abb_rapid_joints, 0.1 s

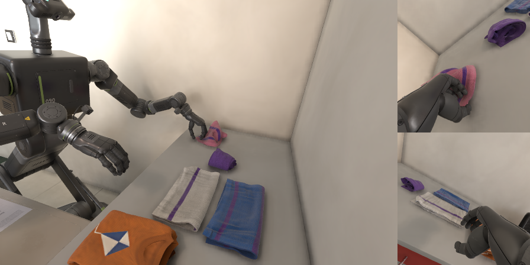R joints 73 52 -75 126 28 -63 77, 505 -112 923, 30 25 -92, 93 13 34, 40, tips 15 19 124, 21 74 125, 4 74 125, -13 75 122, -28 76 110. L joints 17 44 3 105 28 -77 27, 503 446 816, 8 3 -100, -94 -34 -8, 24, tips 15 -30 124, 21 -68 125, 4 -68 125, -13 -68 122, -27 -71 109. Torso joints 240. Base. Camera 954 -517 1304, -38 83 -40, 89 45 9
T_ROB_R: MoveAbsJ [73.2,51.8,-75.4,126.0,28.2,-62.7,76.5], vmax, fine, tool0;
T_ROB_R: g_MoveTo 39.9;
T_ROB_R: Set_thumb [14.6,19.2,124.4];
T_ROB_R: Set_index [21.0,74.1,125.3];
T_ROB_R: Set_middle [3.7,74.2,125.3];
T_ROB_R: Set_ring [-12.8,74.7,121.9];
T_ROB_R: Set_little [-27.9,76.5,109.7];
T_ROB_L: MoveAbsJ [17.3,43.6,2.6,104.7,27.7,-77.2,26.9], vmax, fine, tool0;
T_ROB_L: g_MoveTo 23.5;
T_ROB_L: Set_thumb [15.3,-29.6,123.8];
T_ROB_L: Set_index [21.0,-68.2,125.4];
T_ROB_L: Set_middle [3.9,-68.1,125.1];
T_ROB_L: Set_ring [-12.8,-68.4,122.0];
T_ROB_L: Set_little [-27.5,-70.9,109.1];
Set_torso [240.1];
Set_base [0.0,0.0,0.0];

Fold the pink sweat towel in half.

T_ROB_R: MoveAbsJ [73.3,51.8,-75.4,126.0,28.2,-62.8,76.5], vmax, fine, tool0;
T_ROB_R: g_MoveTo 40.0;
T_ROB_R: Set_thumb [14.8,19.9,124.4];
T_ROB_R: Set_index [21.0,74.2,125.3];
T_ROB_R: Set_ring [-12.8,74.8,121.9];
T_ROB_R: Set_little [-27.9,75.9,109.7];
T_ROB_L: MoveAbsJ [17.1,43.6,2.5,104.5,27.8,-77.3,26.8], vmax, fine, tool0;
T_ROB_L: g_MoveTo 29.5;
T_ROB_L: Set_thumb [14.8,-25.1,124.9];
T_ROB_L: Set_index [21.6,-67.6,126.0];
T_ROB_L: Set_middle [3.7,-67.9,125.8];
T_ROB_L: Set_ring [-12.8,-65.6,122.0];
T_ROB_L: Set_little [-27.5,-67.4,109.1];
Set_base [0.1,0.0,0.0];
